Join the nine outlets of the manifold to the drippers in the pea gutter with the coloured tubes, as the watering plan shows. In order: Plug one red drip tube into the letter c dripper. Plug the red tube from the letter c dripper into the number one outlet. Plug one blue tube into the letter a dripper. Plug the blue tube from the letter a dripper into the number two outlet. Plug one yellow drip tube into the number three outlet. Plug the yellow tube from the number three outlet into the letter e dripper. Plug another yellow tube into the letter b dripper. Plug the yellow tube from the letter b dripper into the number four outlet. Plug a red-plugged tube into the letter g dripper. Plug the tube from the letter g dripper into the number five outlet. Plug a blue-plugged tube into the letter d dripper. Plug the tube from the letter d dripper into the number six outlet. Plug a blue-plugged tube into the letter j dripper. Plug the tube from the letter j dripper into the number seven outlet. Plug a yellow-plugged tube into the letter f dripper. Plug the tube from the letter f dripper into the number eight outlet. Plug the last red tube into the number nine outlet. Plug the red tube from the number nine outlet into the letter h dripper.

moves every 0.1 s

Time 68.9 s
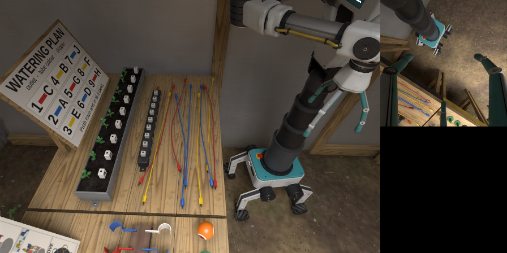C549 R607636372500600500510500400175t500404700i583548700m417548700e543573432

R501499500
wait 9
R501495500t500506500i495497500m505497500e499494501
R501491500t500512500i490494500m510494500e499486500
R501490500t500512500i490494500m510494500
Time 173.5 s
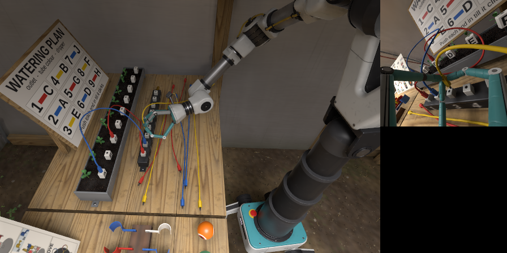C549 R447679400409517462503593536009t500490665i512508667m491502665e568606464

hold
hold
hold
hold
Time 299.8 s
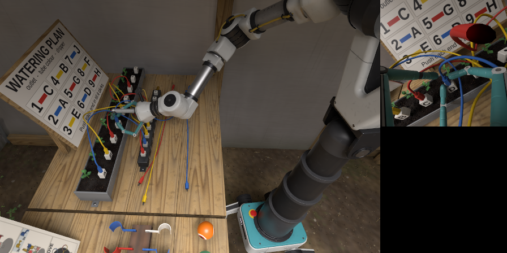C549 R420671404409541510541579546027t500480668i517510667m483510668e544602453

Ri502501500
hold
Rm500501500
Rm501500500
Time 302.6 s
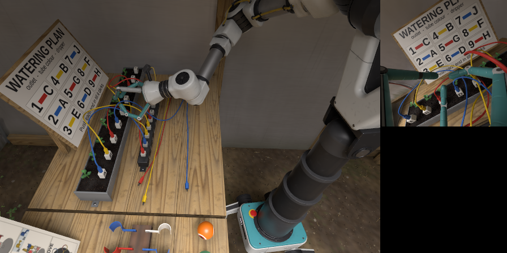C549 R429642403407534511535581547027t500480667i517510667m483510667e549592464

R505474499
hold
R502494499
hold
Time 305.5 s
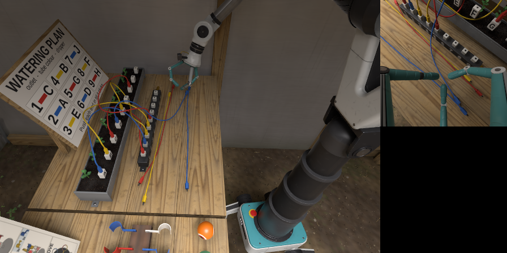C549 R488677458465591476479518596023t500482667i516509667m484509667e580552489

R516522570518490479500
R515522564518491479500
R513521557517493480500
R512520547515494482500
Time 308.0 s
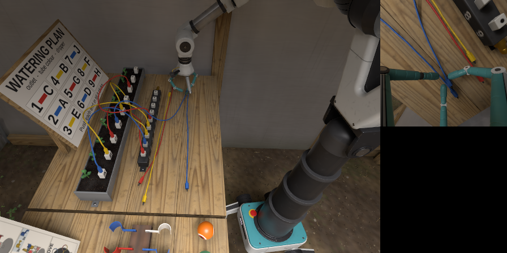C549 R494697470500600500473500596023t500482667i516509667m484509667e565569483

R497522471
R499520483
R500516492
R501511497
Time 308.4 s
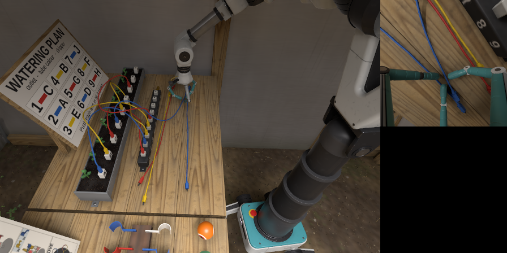C549 R493704465500600500473500596023t500482667i516509667m484509667e561574480

R502507500
R505503505
R507501510
R509500515
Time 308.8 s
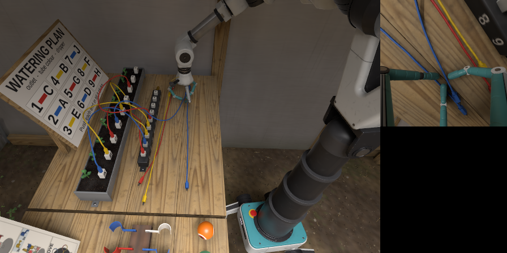C549 R494705466500600500473500596021t500482667i516509667m486508666e561575479

R510500518m498501502
R509499520m497502503
R508499520
R506499519m497503503
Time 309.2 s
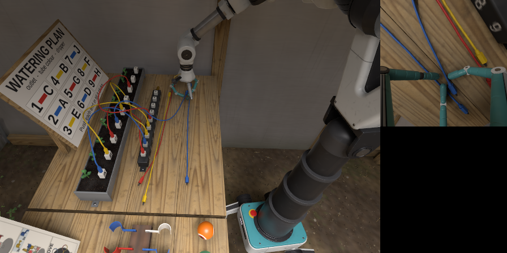C549 R496705471500600500473500596021t500482667i516509667m486507666e563573481

R505500518m497503504
R503500516m496504504
R502501512
R502502508
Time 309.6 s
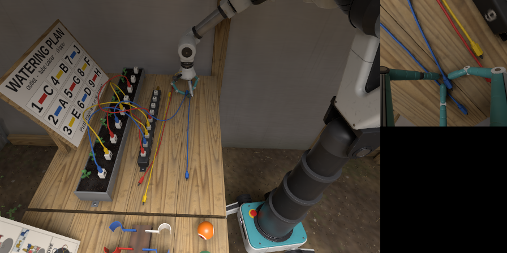C549 R497705477500600500473500596021t500482667i516509667m486507666e564573481

R501504505m495505505
Rm495506505
Rt500503500i498499500m500503504
Rt500505501i496498501m503501503
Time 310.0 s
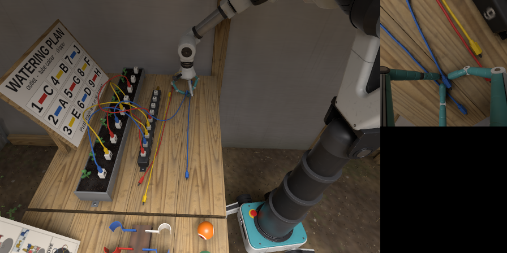C549 R497705477500600501473499596018t500484667i515508667m487505665e564573481

Rt500504500m503501502
Rt500504500i499500500m504501502
Rt500504500i500501499m499503502
Rt500504501
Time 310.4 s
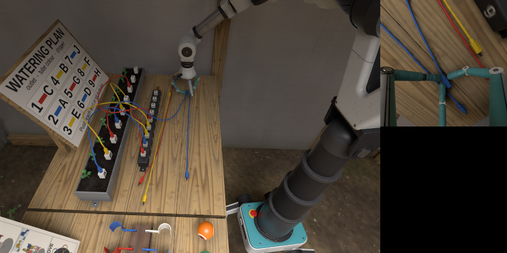C549 R497705478500600500473500596013t500490667i514508668m488504664e564574481

R501503499t500500499i497498499m501502502
Rt500501499i494496498m505500501
R501502499
R501498499t500502499i495497498
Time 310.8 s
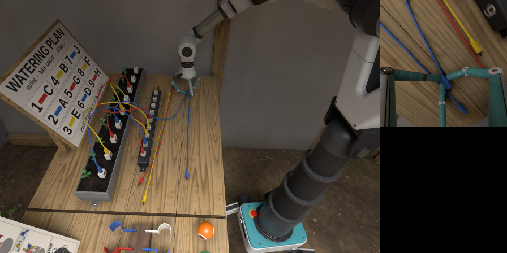C549 R497705478500600501473499596011t500490666i512507667m489503664e564573481

R500494498
R500488498
R500482498t500502499i495497497
R501476498
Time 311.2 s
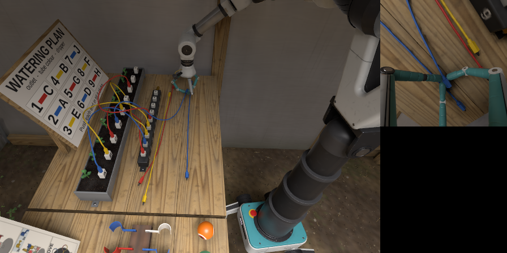C549 R497703478500600500473500596010t500491666i512507668m490503666e565572482

R501473498
R501478498
hold
hold
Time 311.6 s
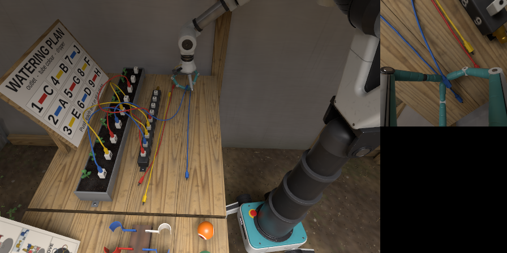C549 R497697478500600500472500596010t500491666i512507668m490503666e567568484

hold
hold
Rt500503499i493496497m505500499
Rt500506497i490494494m508498496
Ri489494494e503508499
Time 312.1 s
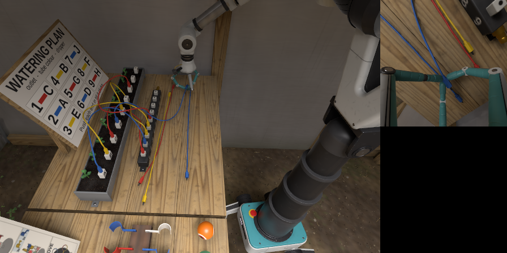C549 R497697478500600500473500596008t500492665i512507668m492503665e567568484

Rt500506497i489493494m508498497e506512499
Re508515499
Ri489493494e508517498
Re509517498
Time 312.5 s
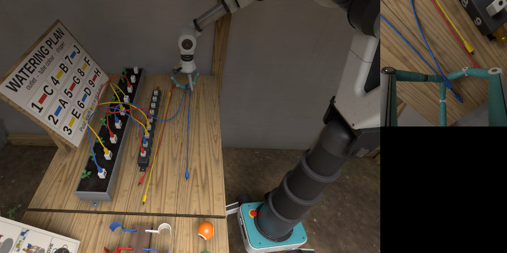C549 R497696478500600500472500596006t500493665i512508668m493502665e569571484

Re510518497
Re510519497
Re510520496
Re511522495
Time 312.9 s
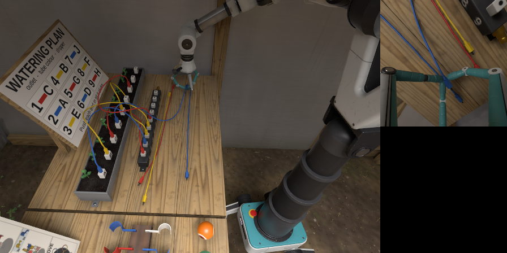C549 R497696478500600500472500596006t500493665i512508668m493502665e573575483

Re511524494
Re512525493
Re512527492
Re512529490
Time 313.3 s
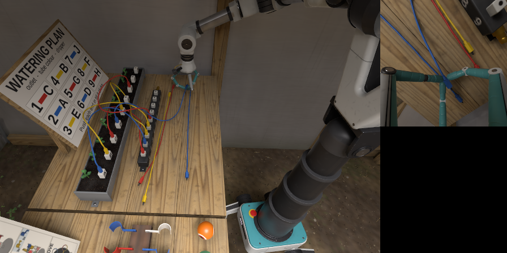C549 R497696478500600500472500596006t500493665i512508668m493502665e577582481

R501494498500501501500e513525492
R498484496500504503500e513510498
R495470493499507506500e514493506
R491456490498510509500e515477513
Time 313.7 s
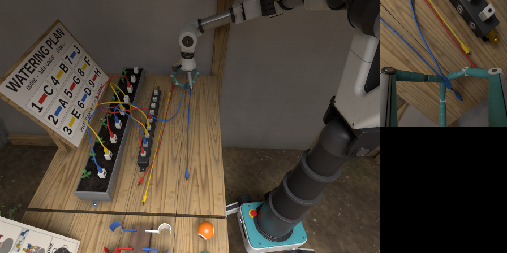C549 R495692477496600500477500597006t500493665i512508668m493502665e581586481

R489445487496513513500e521469516
R486437484494516516500e527466516
R485433482491518519500e534472513
R484431481489519521500e541486507
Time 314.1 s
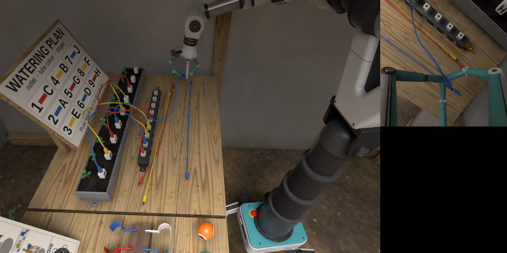C549 R490673472478598495493503600006t500493665i512508668m493502665e589576486

R484431481488520523500e548505500
R485432483486521524500
R484434484485521524500
R482439483482521524500
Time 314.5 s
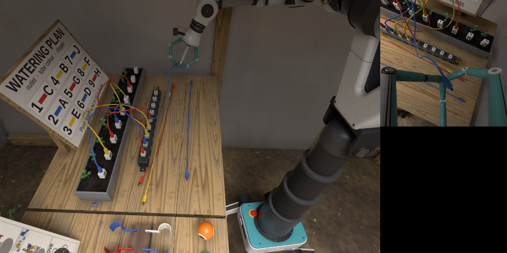C549 R482652466453588489513519597006t500493665i512508668m493502665e603579485

R478445479480521525500
R474452475477520525500
R471457472474520525500
R469459471472518525500
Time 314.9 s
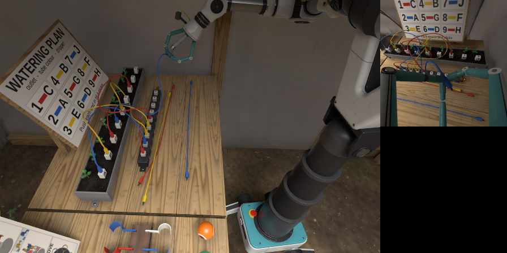C549 R472636458429568483525546585006t500493665i512508668m493502665e612591478

R469461470470516524500
R469461470469515525500
R469462470468513525500
R470463470467511525500
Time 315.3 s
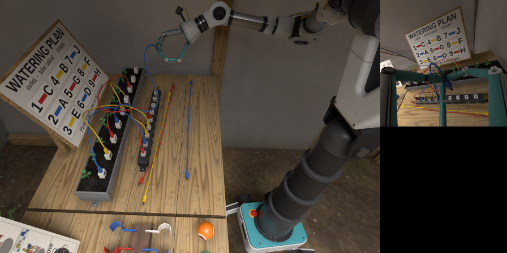C549 R463624450413544478522574564006t500493665i512508668m493502665e614607467

R471466471468509524500
R473475473470507522500
R477493476476504518500
R485523481
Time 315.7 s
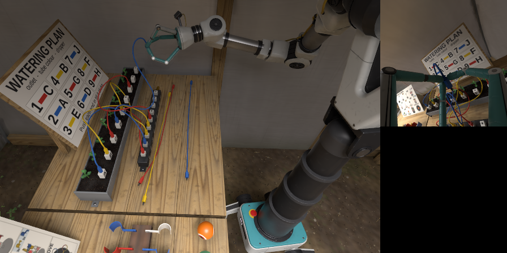C549 R452614441404513476504594533006t500493665i512508668m493502665e609624450

R492552486494499504500
R498573490501498499500
R501583492504497496500e491521454
R502587493506496495500
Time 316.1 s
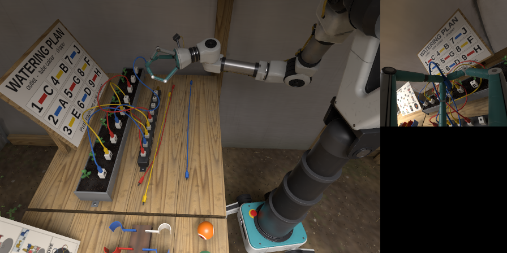C549 R451636438404512474504595532006t500493665i512508668m493502665e606634433

R502587493506496494500
R502582493506496494500
R501575494506497495500
R498564494505498496500
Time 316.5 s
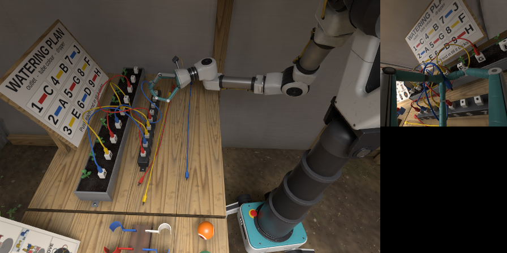C549 R451659437406519471507593537006t500493665i512508668m493502665e602637423

R496554494
R494542494502499498500
R494531496
R496518497
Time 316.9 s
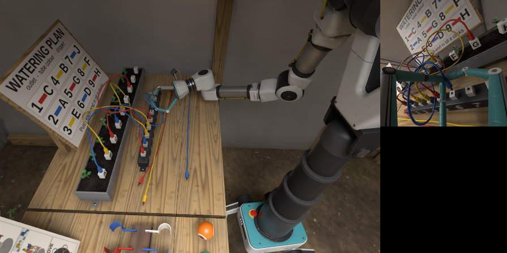C549 R449676435407521470508591540006t500493665i512508668m493502665e596639418

hold
hold
hold
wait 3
R501498500
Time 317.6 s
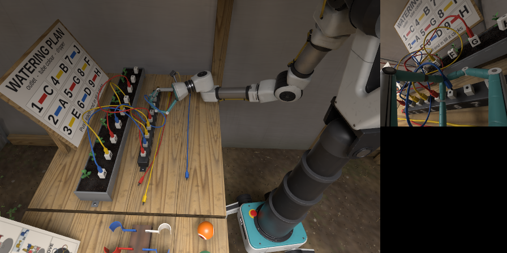C549 R449678435407522470509591540006t500493665i512508668m493502665e594639418

hold
hold
R501499500
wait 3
R500499493
R499501487
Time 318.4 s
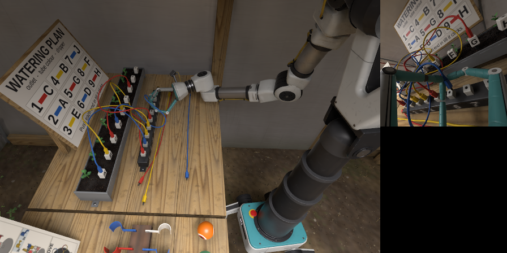C549 R449678435407522470509591540006t500493665i512508668m493502665e594639418

R498503486t500503499i490493495m504500499
R498504489i491494495
R498504494t500502499i492494495m503500499
R499504496t500502499
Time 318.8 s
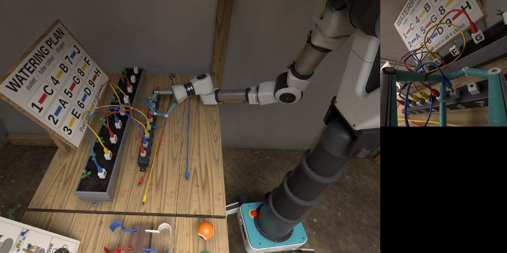C549 R448679432407522470509591540006t500493665i512508669m493502665e594640416

R499504497i492495495m503501499
R500504497t500502500
R500504498i493495496
R501503499
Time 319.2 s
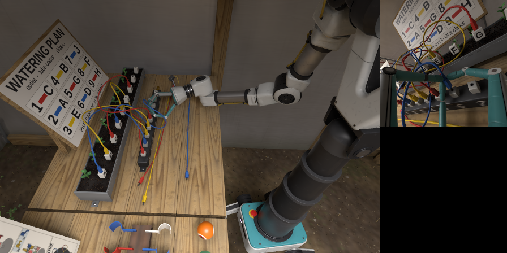C549 R447681431407522470509591540007t500493666i512508669m492502665e592640415

R503502500501500502500
R505501499502500504500
R506501499503499506500m503501500
R507500499504499508500
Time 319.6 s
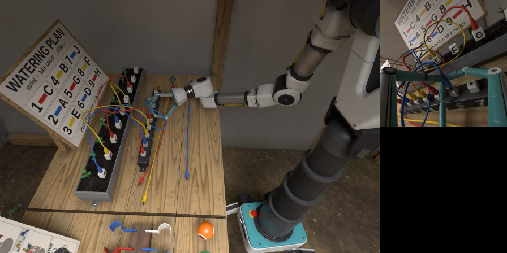C549 R448681431407520470507591541007t500493666i513507669m492502665e592640413

R507500499504499508500
R507500498505499507500
R505500499506499502500
R504500499507500496500
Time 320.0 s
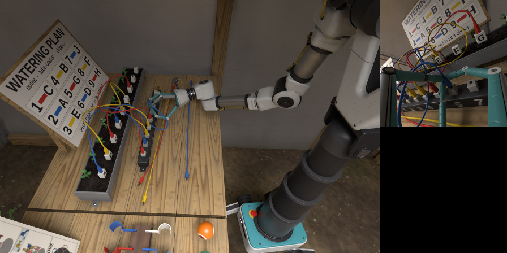C549 R449681431406514470499589546007t500492666i513507669m492502666e591641410

R503499499507500490500
R502499500507500487500e514496525
R502499500507499487500
R501499500507499488500t500503498i492497495
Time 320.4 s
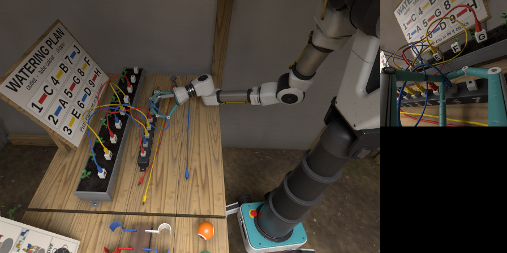C549 R450682431408527471509585553007t500493666i513507669m492502666e596640416

R502500500505499491500
hold
hold
hold
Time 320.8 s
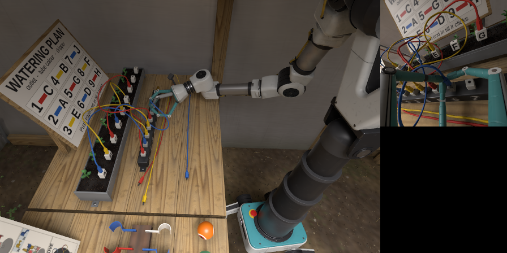C549 R450683431411536472515581556007t500493665i513508669m492502666e598638423

R501499499
Rt500501500i492497496m503501498
hold
Rt500502499i490496495m504500497
R500500499t500506497i486494492m508497494
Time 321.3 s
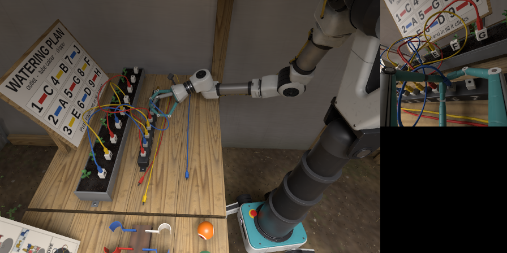C549 R450683431411536472515581556007t500493665i513508669m492502666e598638423

R500502499t500508495i484492490m511496492
R500504499t500508496i484492490
R501506499m510497494
R501508499
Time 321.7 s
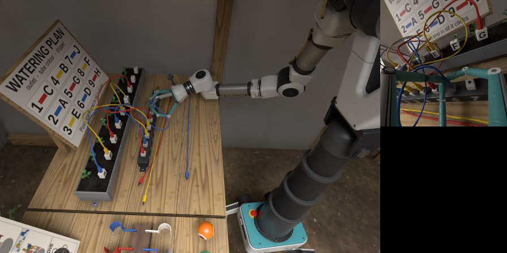C549 R450683431411536472515581556005t500494664i512507668m493501665e597638423

R502509499t500507497
R502510500
R503510500
hold
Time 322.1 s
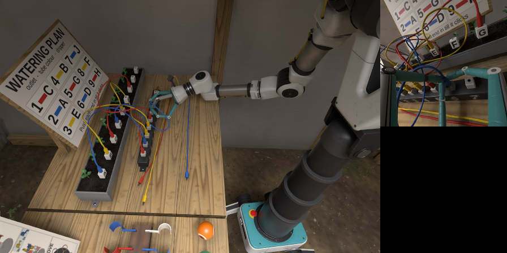C549 R450685431411536472515581556005t500493664i512507668m494500665e596638422

R502506499
R501506498
R500506499
R500506500
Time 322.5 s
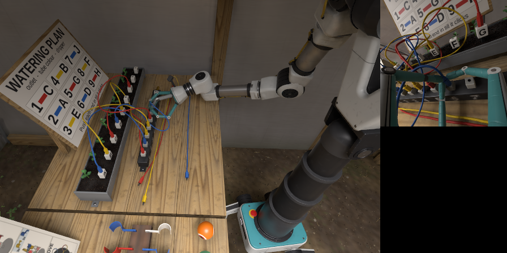C549 R450685431411536472515581556005t500493664i513506668m494500665e596638422

R501506501
hold
R502506500
Ri483495491m509499495
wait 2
R502501499
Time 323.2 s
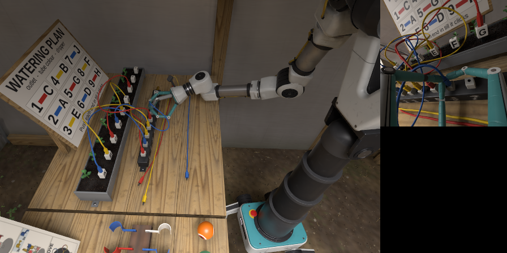C549 R449685431411536472515581557005t500493664i512506668m494499665e596638422

R501498499t500506497i487496493m507499496
R501496499t500502499i495498498m502499499
R501495499t500499500i500499500m499500500
R501494499t500498500i501500500
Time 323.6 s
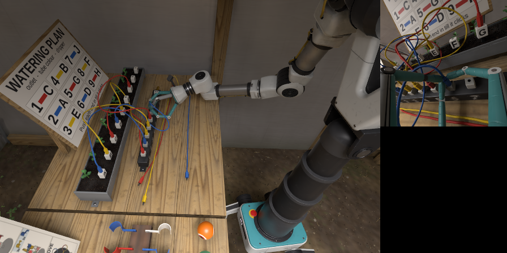C549 R450685431411537472516581556007t500492665i513507669m493500665e597638423

R501493499t500498500i501501500m499501500
R501493499t500497500i502501499m498501499
Rt500494501i504502499m494505500
Rt500492502i505503499m491508501
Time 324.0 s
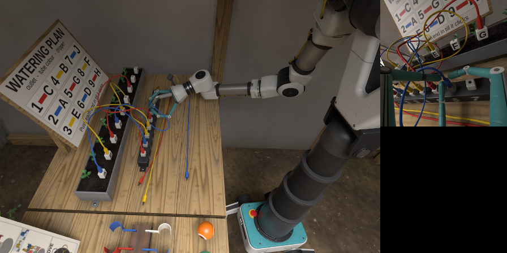C549 R450683431411536472515581556017t500486665i517509668m488503665e597638423

Rt500493502i502502499m493507502
Rm496505502
Rt500498501
Rm500501501
R503498500
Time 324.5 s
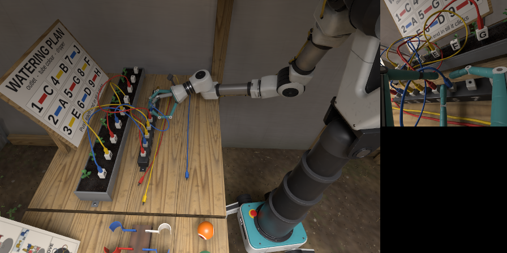C549 R450683431411536472515581556027t500481667i518510668m483510667e597638423

R506497501
R512494503
R518491505
R526487508
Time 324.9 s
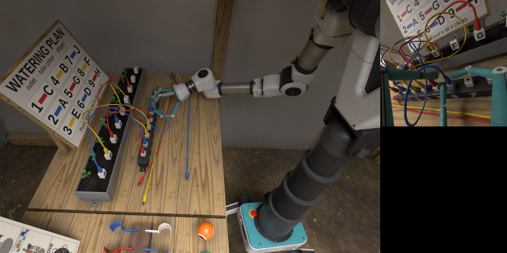C549 R453682432411536472515581556027t500481667i518510668m483510668e600638424

R531486509
R525488507
hold
R506495501
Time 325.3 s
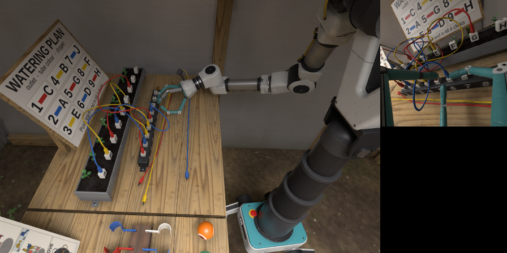C549 R460679434411536472515581556027t500481667i518510668m483510668e608636426

hold
hold
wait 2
R501498499
Re501506504
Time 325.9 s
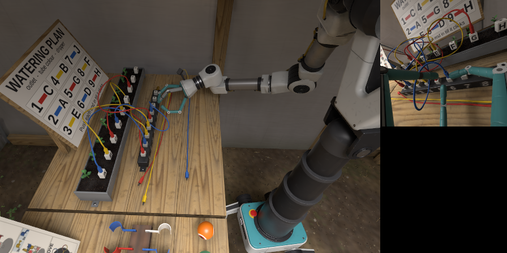C549 R460678434411536472515581556027t500481667i518510668m483510668e608636426

Re503511508
Re504515511
Re504516513
Re504516513
